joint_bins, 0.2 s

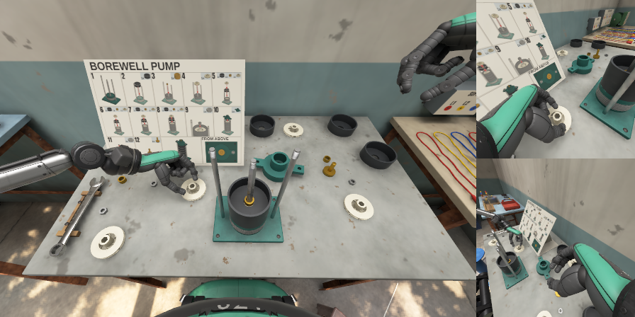R joints 49 83 -19 104 128 -83 0, 400 -292 314, -31 44 -84, 82 58 0, 16, tips 15 31 124, 24 62 125, 7 62 126, -10 40 66, -22 40 59. L joints 52 77 -69 122 98 -34 9, 385 136 45, -28 -47 -84, -86 50 0, 20, tips 15 -22 124, 16 -72 126, 6 -43 74, -10 -40 66, -22 -39 59. Torso joints 265. Base. Head 0 45. Camera 125 0 473, 63 0 -78, 0 -100 0

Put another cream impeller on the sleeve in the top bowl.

128 128 128 128 128 128 128 42 128 128 128 128 128 128 128 128 128 128 128 128 128 128 128 127 126 127 126 128 129 126 54 128 128 128 128 128 128 128 128 128 128 128 128 128 128 128 128 128 128 128 128 128
